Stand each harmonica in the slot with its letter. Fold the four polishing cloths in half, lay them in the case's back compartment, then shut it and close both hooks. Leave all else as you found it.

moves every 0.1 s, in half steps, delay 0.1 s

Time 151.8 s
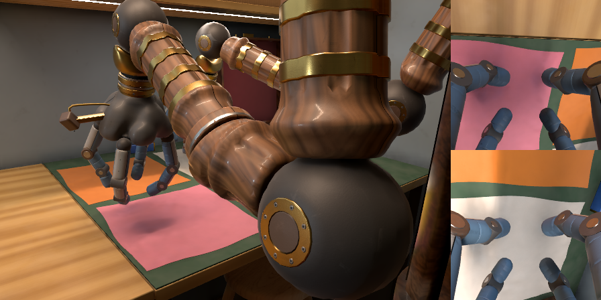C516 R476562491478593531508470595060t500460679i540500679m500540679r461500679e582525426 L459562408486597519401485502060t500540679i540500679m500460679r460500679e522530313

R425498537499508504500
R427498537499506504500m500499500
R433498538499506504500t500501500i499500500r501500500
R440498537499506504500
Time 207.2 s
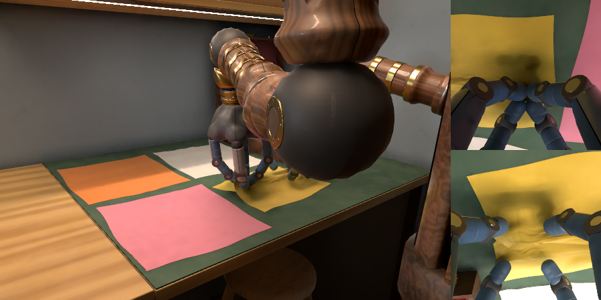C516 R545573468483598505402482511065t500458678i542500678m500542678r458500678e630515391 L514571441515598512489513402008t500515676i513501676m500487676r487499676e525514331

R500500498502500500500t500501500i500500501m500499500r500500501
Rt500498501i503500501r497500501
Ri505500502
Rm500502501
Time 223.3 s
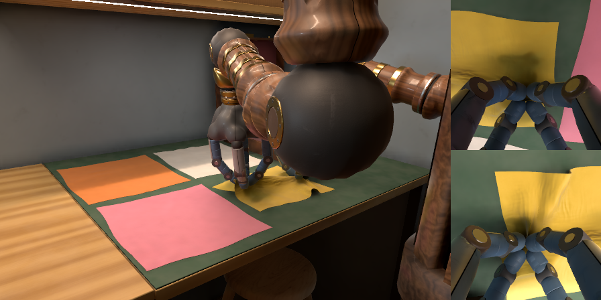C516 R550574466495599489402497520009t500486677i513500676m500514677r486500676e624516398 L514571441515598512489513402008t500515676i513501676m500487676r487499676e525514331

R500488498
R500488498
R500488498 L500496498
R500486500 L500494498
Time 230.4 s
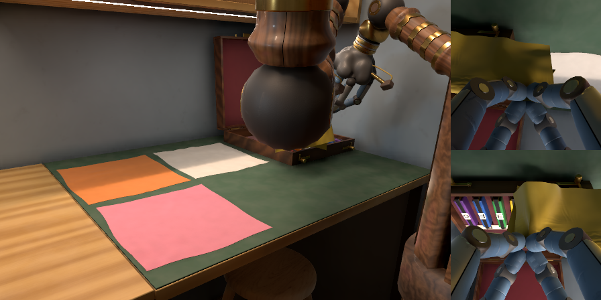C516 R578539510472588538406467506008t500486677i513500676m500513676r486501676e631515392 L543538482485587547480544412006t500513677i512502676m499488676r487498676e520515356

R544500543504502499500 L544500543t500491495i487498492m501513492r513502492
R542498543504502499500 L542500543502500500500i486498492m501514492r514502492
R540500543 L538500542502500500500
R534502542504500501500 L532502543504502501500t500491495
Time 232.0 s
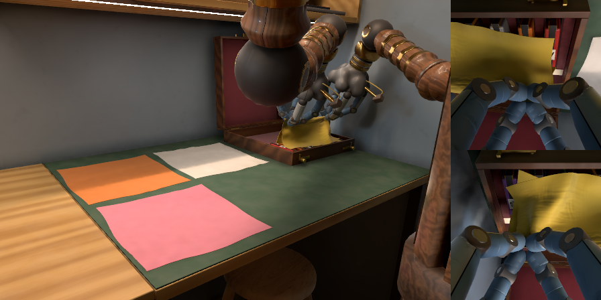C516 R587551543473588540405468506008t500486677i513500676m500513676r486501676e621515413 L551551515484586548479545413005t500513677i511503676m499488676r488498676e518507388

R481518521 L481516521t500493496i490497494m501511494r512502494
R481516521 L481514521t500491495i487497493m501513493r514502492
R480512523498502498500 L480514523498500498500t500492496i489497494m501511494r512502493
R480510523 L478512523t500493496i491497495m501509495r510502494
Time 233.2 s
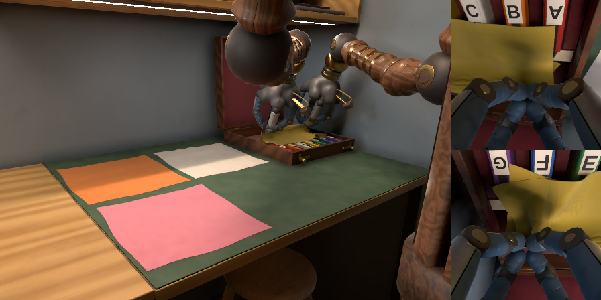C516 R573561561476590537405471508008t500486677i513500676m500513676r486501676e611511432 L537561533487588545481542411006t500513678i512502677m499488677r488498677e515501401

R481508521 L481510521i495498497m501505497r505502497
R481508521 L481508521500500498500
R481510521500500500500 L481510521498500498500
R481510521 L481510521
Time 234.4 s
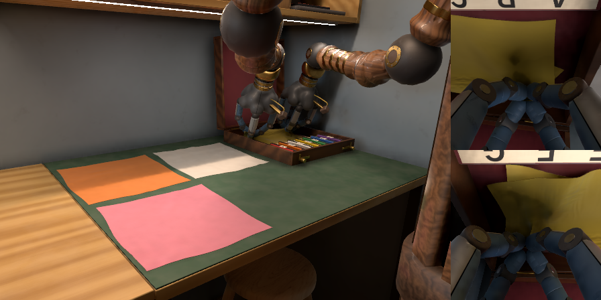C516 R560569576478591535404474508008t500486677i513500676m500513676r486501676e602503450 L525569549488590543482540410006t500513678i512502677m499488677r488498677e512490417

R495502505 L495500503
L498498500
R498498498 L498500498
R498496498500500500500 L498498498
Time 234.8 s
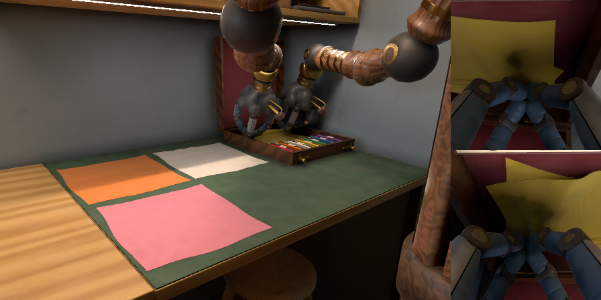C516 R560570578478591535404474508008t500486677i512500676m500513676r486501676e601502451 L524569550488590543482540410006t500513678i512502677m499488677r488498677e512489418

hold
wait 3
L499496496
R499496496
hold
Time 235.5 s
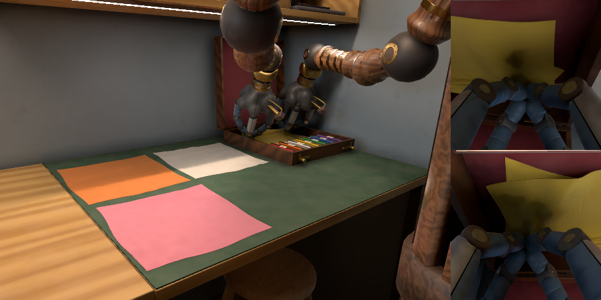C516 R559570578478591535404474508008t500486677i512500676m500513676r486501676e601502452 L524569550488590543482541410006t500513678i512502677m499488677r488498677e512489418

L499498496
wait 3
L498496498
R500494498502500502500 L499494496
R501488496505500505500 L501488496504500503500
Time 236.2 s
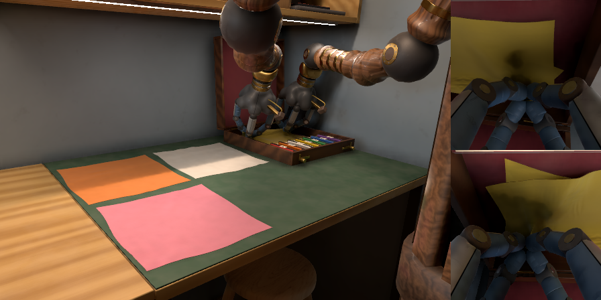C516 R559570578478591535404474508008t500486677i512500676m500513676r486501676e601502451 L524569550488590543482541410006t500513678i512502677m499488677r488498677e512489418

R501484494507500505500 L501484496507500505500
R501480496509500507500 L501480494509500507500
R501476496511500508500 L501478494511500510500
R501476494513500508500 L501476494513500510500
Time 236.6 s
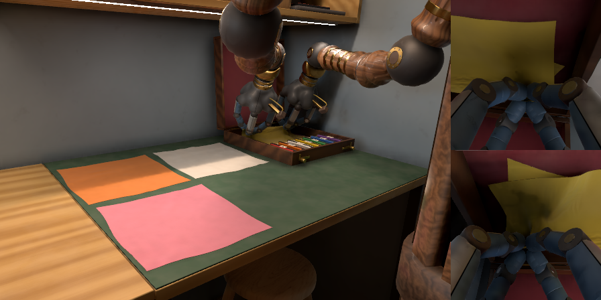C516 R559567578474588539405469507008t500486677i512500676m500513676r486501676e602504448 L524566550486587547480544412006t500513678i512502677m499488677r488498677e512491415

R501474496513500510500 L501474494513500510500
R501474496513500510500 L501476494513500510500i494498497m501506497
R501474496513500510500 L501474496513500510500i495498497m501505497
R501476494513500510500 L501476496513500510500i494498497m501506497
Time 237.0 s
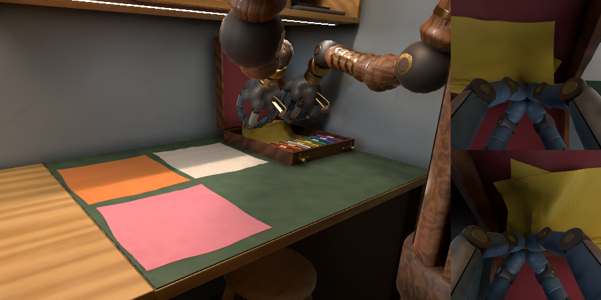C516 R559561577468582547408462504008t500486677i512500676m500513676r486501676e605507442 L524561550479581554477550417006t500513678i512502677m499488677r488498677e512495410

R501474496513500510500 L500474498513500510500i495498497m501505497
R501474496513500510500 L499476496513500510500
R500474498513500510500 L499474496513500510500
R498474498513500510500 L498474498513500510500
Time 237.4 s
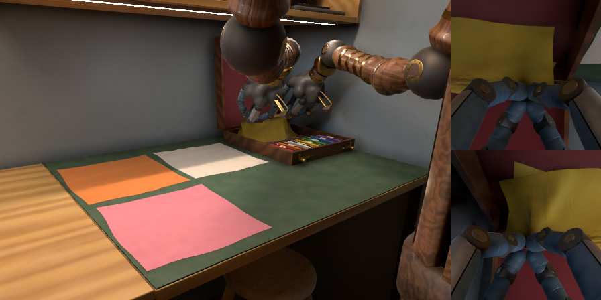C516 R560556577462575554411455500008t500486677i512500676m500513676r486501676e608509437 L524555550474574562473555421006t500513678i512502677m499488677r488498677e513498406

R498474498513500508500 L500474498513500508500
R500474500513500508500 L500474498513500508500
R498474498513500510500 L498472500513500510500
R498474498513500510500 L498476498513500510500
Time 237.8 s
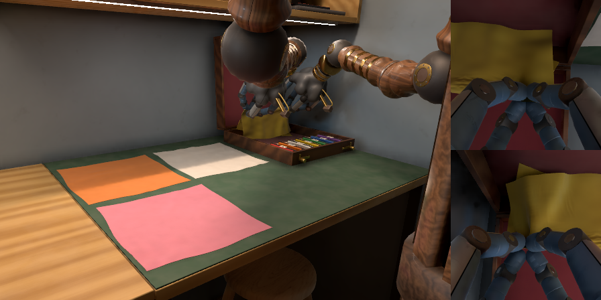C516 R559550578458567561414450496008t500486677i512500676m500513676r486501676e610511432 L524550550469566568469561427006t500513678i512502677m499488677r488498677e513500402

R498474498513500510500 L498476498513500510500
R500478498511500508500 L498478498511500508500
R500482498509500505500 L498482498509500505500
R498488498 L500488498505500505500
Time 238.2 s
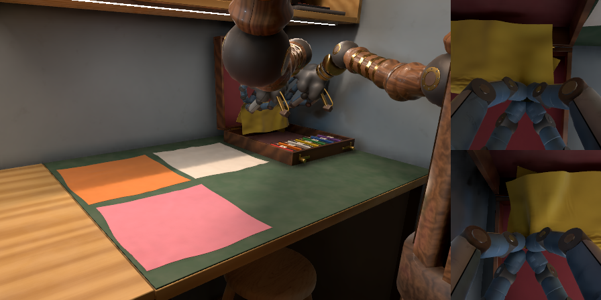C516 R559545578453559566417444491008t500486677i512500676m500513676r486501676e612512429 L523544550465558574464564432006t500513678i512502677m499488677r488498677e514502400

R498494498502500502500 L500492498504500503500
R498496498502500502500 L498496498
hold
hold
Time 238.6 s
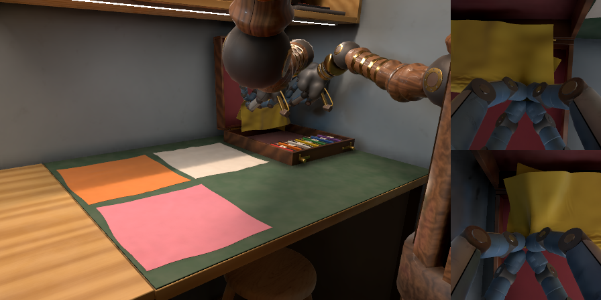C516 R559543578452556568419443490008t500486677i512500676m500513676r486500676e613512428 L523543551464555575463566434006t500513678i512502677m499488677r488498677e514502399

hold
hold
hold
hold
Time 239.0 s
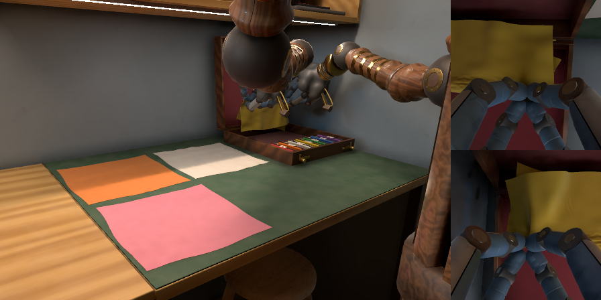C516 R559543578452556568419443490008t500486677i512500676m500513676r486500676e613512428 L523543551464555575463566434006t500513678i512502677m499488677r488498677e514502399

hold
hold
hold
hold
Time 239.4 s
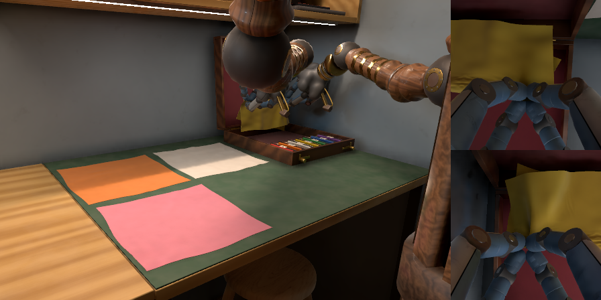C516 R559543578452556568419443490008t500486677i512500676m500513676r486500676e613512428 L523543551464555575463566434006t500513678i512502677m499488677r488498677e514502399

hold
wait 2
R498498500 L498498498
R498498502 L496500499
R493502505 L493502505
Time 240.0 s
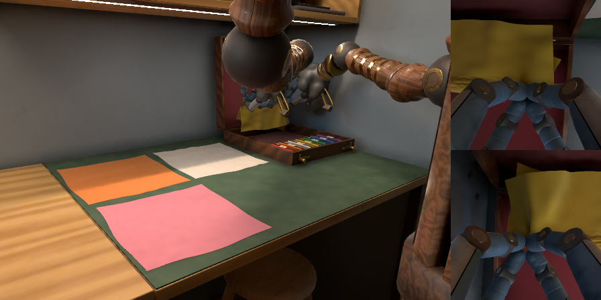C516 R559543578452556568419443490008t500486677i512500676m500513676r486500676e613512428 L523543551464555575463566434006t500513678i512502677m499488677r488498677e514502399

R491504509498500498500 L490504511498500500500
R488506512 L488508512498500498500
R488508512498500498500 L488508510498500498500
R493514505496500497500 L491512505496500497500
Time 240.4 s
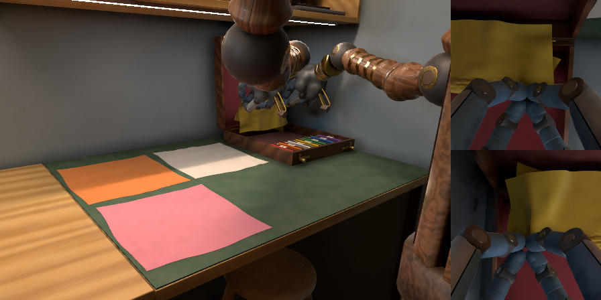C516 R557545581453557567418443490008t500486677i512500676m500513676r486500676e611511431 L521545553464556575463565434006t500513678i512502677m499488677r488498677e513501401

R498514498496500497500 L498514500496500497500
R503514494496500497500 L503516494497500495500
R505514491495500495500 L503514490495500495500
R506512487495500495500 L506512487495500495500
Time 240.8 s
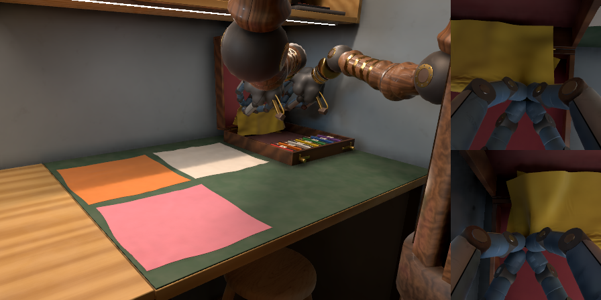C516 R556549581453559566417445491008t500486677i512500676m500513676r486500676e611511432 L521548554465559573465564432006t500513678i512502677m499488677r488498677e513500403

R508510485495500495500 L509512483494500497500
R511510483495500495500 L511512481494500497500
R513510482496500497500 L513510482495500495500
R513510482496500497500 L511508481495500495500
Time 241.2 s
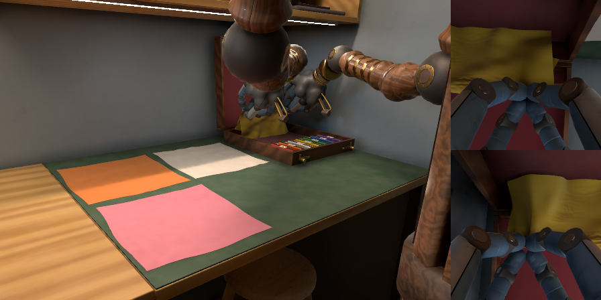C516 R559552579456564563415447494008t500486677i512500676m500513676r486500676e611511432 L523552551467563571467562429006t500513678i512502677m499488677r488498677e514500402

R513508480495500495500 L511508479496500497500
R511508481495500495500 L511510481497500495500e496500499
R511510483495500495500 L511510483495500495500
R511512483495500495500 L508510485495500495500i494498497m501506497
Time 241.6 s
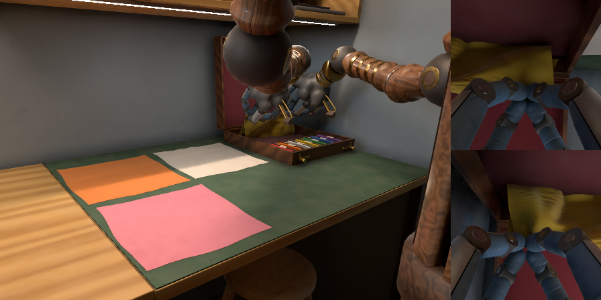C516 R562554575457567561414449496008t500486677i512500676m500513676r486500676e612512429 L526554547469566568469561427006t500513678i512502677m499488677r488498677e514502400

R511512483495500495500 L511514483493500495500i495498497m501505497
R508514485493500495500 L511514483493500495500
R508514485493500495500 L511514483495500495500
R510514485493500495500 L511514483495500495500
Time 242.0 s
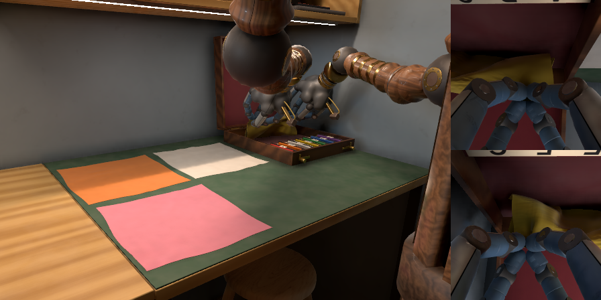C516 R564558571460572557412453498008t500486677i512500676m500513676r486500676e613512429 L528558544471571565471558424006t500513678i512502677m499488677r488498677e514502400

R511514483493500495500 L509514483493500495500i495498498
R508514485495500495500 L508516485493500495500
R508514485495500495500 L508516485493500495500
R509514483493500495500 L508514485493500495500
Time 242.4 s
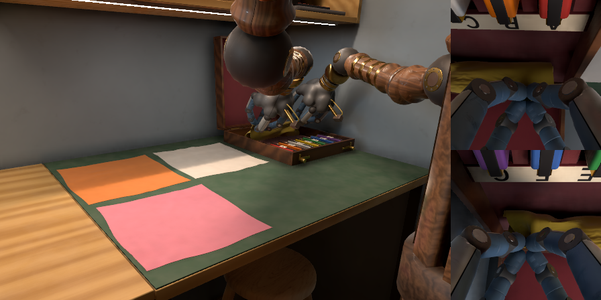C516 R566562569463576554410456500008t500486677i512500676m500513676r486501676e613512428 L531562541474575561473555421006t500513678i512502677m499488677r488498677e514502399

R508514485493500495500 L508512485495500495500
R508512487495500495500 L508512485495500495500
R506510489497500495500 L506510487495500495500
R503506490 L503506492
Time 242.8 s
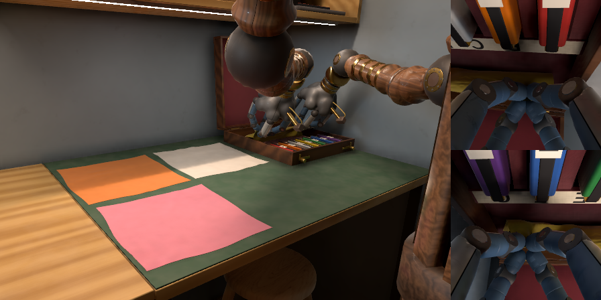C516 R569566566465580550409459502008t500486677i512500676m500513676r486500676e613512428 L533565538477578558475553419006t500513678i512502677m499488677r488498677e515502399

R503502494498500498500 L501502494
R501498496
hold
hold
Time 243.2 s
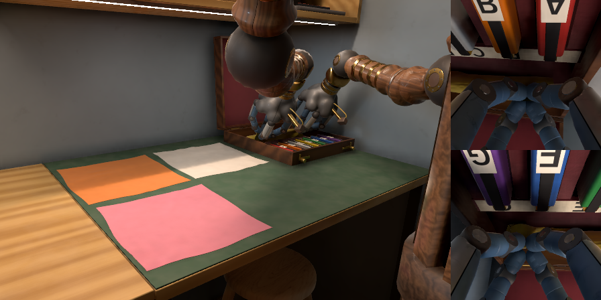C516 R569567565467581549408461503008t500486677i512500676m500513676r486500676e613512428 L534566537478579557476552418006t500513678i512502677m499488677r488498677e515502399

hold
L500498498
R501498496
R503498494 L501498494
R505498493 L503498490498500500500
R506500489498500500500 L506500487498500498500
R506500489 L508500489
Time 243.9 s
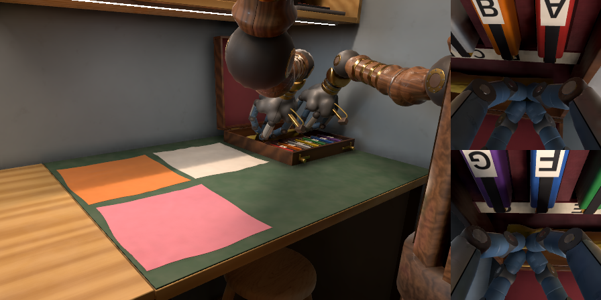C516 R570567564467581549408461503008t500486677i513500676m500513676r486500676e614512427 L534567536478580556476551418006t500513678i512502677m499488677r488498677e515502398

R505498491498500498500 L505500491498500500500
L503498494
hold
R498498498
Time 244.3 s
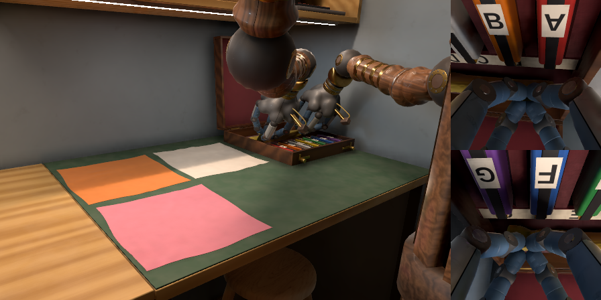C516 R571567562468582547408462503008t500486677i512500676m500513676r486500676e614513426 L536567535479581555476550417006t500513678i512502677m499488677r488498677e515503398

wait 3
Rt500500501i501500500r500499500 Lt500497499i496498498m501504498r505502498
Rt500498501i503500501m500502501r498500501 Lt500501500i501498500m501500500r500502500
Rt500496502i505500503m500505503r496500503 Lt500504500i505498501m501495501r495502501
Ri505500503m500506503r495500503 Lt500505501i507499502m500494502r494502502
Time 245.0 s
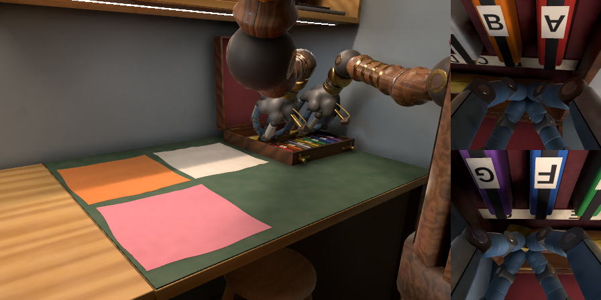C516 R571567562468582547408462503010t500485678i514500677m500514676r485500677e614513426 L536567535479581555476550417008t500514678i513501677m500487677r487499678e515503398

Rt500497501i504500502m500504502 Lt500505501i506499502m500494502r494501501
Lt500502501m500497501r497500501
Rt500497500i503500500m500503500r497500500 Lt500503500i503500500m500497500r497500500
R500496498 L498496498
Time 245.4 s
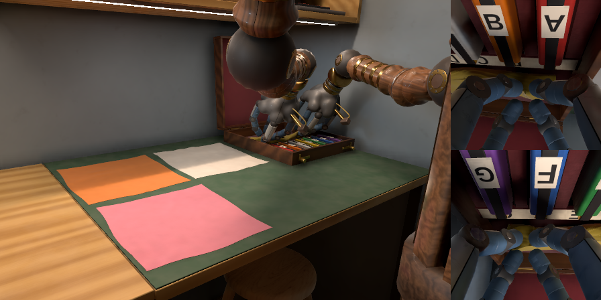C516 R571567562468582547408462503018t500481679i519500679m500519679r481500679e614513426 L536567535479581555476550417019t500519679i519500679m500481679r481500679e515503398

Rt500496500i504500500m500504500r496500500 Lt500504500i504500500m500496500r496500500
R499494496 L501496496500500498500
Rt500496500i504500500m500504500r496500500 L501496496t500504500i504500500m500496500r496500500
Ri503500500 L498496498r497500500
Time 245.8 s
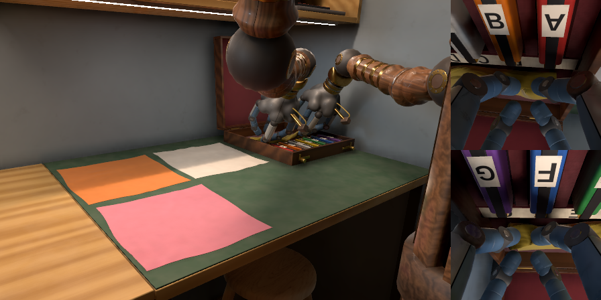C516 R571567562468582547408462503026t500477679i522500679m500523679r477500679e614513426 L536567535479581555477551417026t500523679i523500679m500477679r477500679e515503398

R500496498498500500500t500496500i505500500m500504500r496500500 L498496498t500504500i504500500m500496500r496500500
L500494498498500500500
R500494498t500496500i504500500m500504500r496500500 Lt500504500i505500500m500495500r496500500
R500494498500500498500i503500500 L500496498i503500500
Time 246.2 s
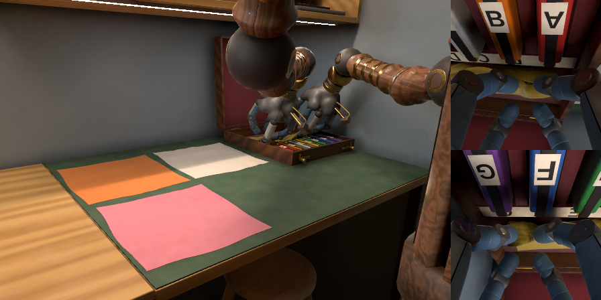C516 R571567562468582547408462504035t500473679i527500679m500526679r473500679e614512427 L536566535479581554477550417034t500527679i527500679m500473678r474500679e515503398

R501494496t500496500i504500500m500505500r496500500 L501494494500500498500t500504500i504500500m500496500r495500500
R501492494498500498500 L501490494498500498500
R503488490496500497500t500497500i504500500m500504500r496500500 L503488492496500497500t500503500i504500500m500496500r496500500
R506482489494500497500t500498500 L506484489496500497500t500502500
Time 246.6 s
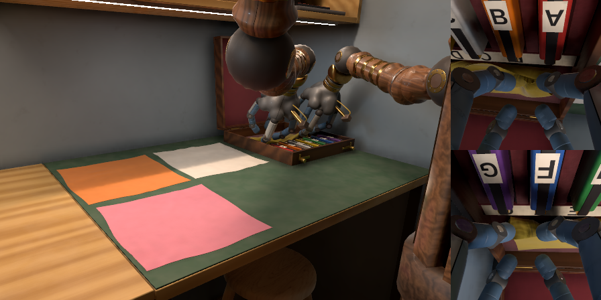C516 R572565562469583546407463504043t500468679i531500679m500531678r469500679e614512427 L536565534480582554477549416043t500532679i531500679m500469678r469500679e515503398

R508480487495500495500t500496500i504500500m500504500r495500500 L508482487495500495500t500504500i505500500m500496500r496500500
R508478487495500495500 L508480487493500495500
R506480489493500495500t500496500i504500500m500505500r496500500 L506478489493500495500t500504500i504500500m500496500r495500500
R503478492491500493500i503500500r497500500 L503478490493500493500r497500500
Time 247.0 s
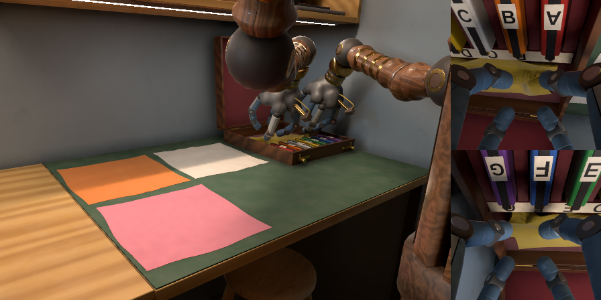C516 R574561559472586542406466506051t500464679i535500679m500535678r465500679e614512427 L538561532483585550479546414051t500536679i535500679m500465678r465500679e515503398

R501478494491500493500t500496500i504500500m500504500r496500500 L501478494491500493500t500504500i504500500m500495500r496500500
R501478494491500493500 L501478496491500493500
R501478494491500493500t500496500i505500500m500504500r496500500 L503478494491500493500t500504500i504500500m500496500r496500500
R501478494491500495500 L503478494491500495500
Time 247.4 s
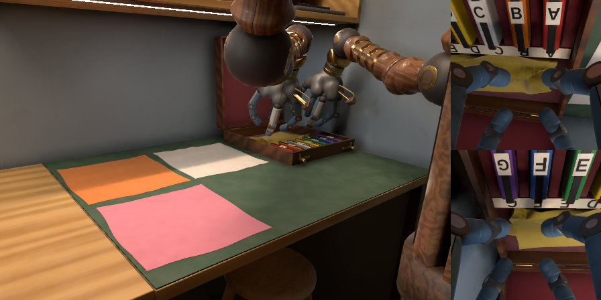C516 R574557558477590536404472508060t500460679i539500679m500539678r461500679e612511431 L539557531488589544481542411060t500540679i539500679m500460678r461500679e514502400

R501482494493500495500 L501482496493500495500i502500500
R501486496i501500500 L501488496
R500492498498500498500 L499494496
R500496498 L499496496498500500500
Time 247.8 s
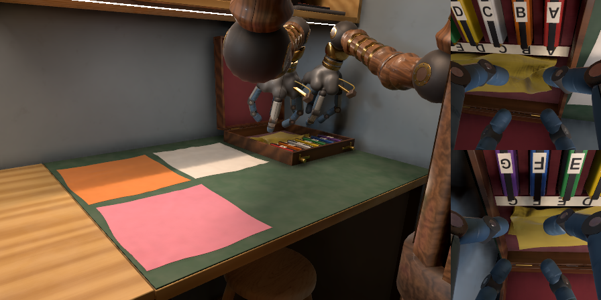C516 R575554558479592533404475509064t500458679i542500679m500542678r458500679e610510434 L539554530491591540482538409064t500542679i542500679m500459678r458500679e514500402

hold
hold
hold
R498500498 L500498498
R498502498500498502500t500502500i498500500m500498500r502500500
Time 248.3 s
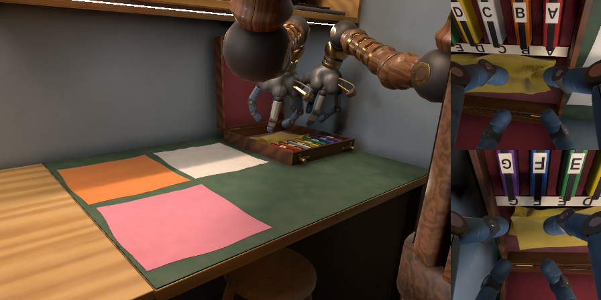C516 R575554558480592532403476509064t500458679i542500679m500542678r458500679e610510434 L539554530491591540482538409064t500542679i542500679m500459678r458500679e514500403

R496508501501498504500t500502499i496500499m500497499r504500499
R493514505503500507500t500501500i498500500m500499500r502500500
R489516506503500507500
R488512510501498504500t500503500i496500499m500496499r504500499
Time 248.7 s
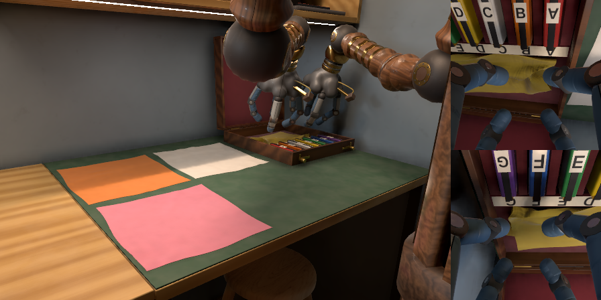C516 R574557559476591533404472508061t500460678i540500678m500540678r461500678e610510434 L539554530491591540482538409064t500542679i542500679m500459678r458500679e514500403

R486508512t500501500i499500500m500499500r502500500
R483506516t500504500i496500500m500497500r504500500
R483504518500500500500t500504501i497500501m500497501r503500501
R483504516t500506501i496500501m500494501r504500501e480490523
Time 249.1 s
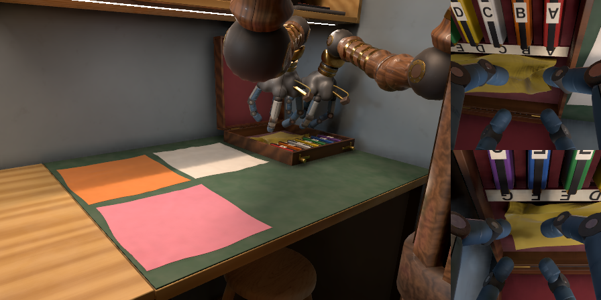C516 R570560563475591533405471507056t500463678i537500678m500538678r464500679e609509437 L539554530491591540482538409064t500542679i542500679m500459678r458500679e514500403

R483504516i496500500m500496500r505500500
R483504516498500498500t500506500i495500500m500495500r506500500
R485504516t500506500i494500500m500495500r506500500
R483504518t500506500i495500500m500495500r505500500
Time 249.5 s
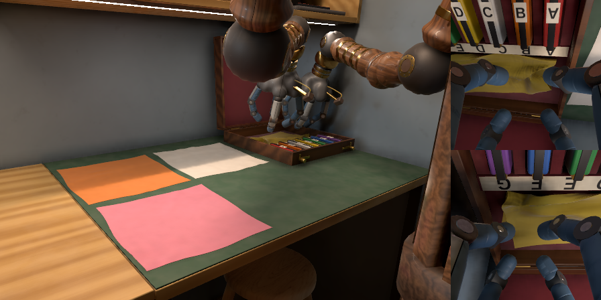C516 R567561567475592532404472508044t500470679i532500679m500532679r470500679e606507442 L539554530491591540482538409064t500542679i542500679m500459678r458500679e514500403

R483506516t500505500i494500500m500495500r506500500
R483504518498500498500t500506500i494500500m500495500r506500500
R483504516i494500500m500495500r505500500
R483504518t500506500i494500500m500495500r506500500
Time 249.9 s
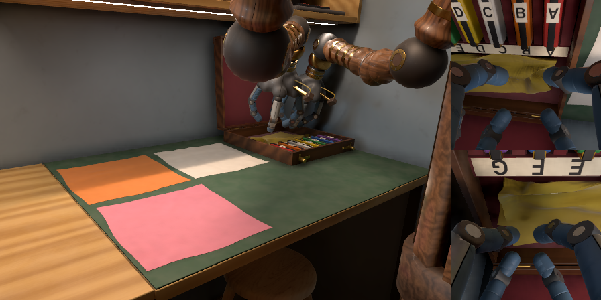C516 R563563571476592530404473508030t500477679i525500679m500527679r476500679e603504447 L539554530491591540482538409064t500542679i542500679m500459678r458500679e514500403

R485506516i494500500m500495500
R485504516498500498500t500504499i494500499m500495499r505500499
R485506516m500494499
R486510514496500497500t500503498i496500498m500497498r504500498
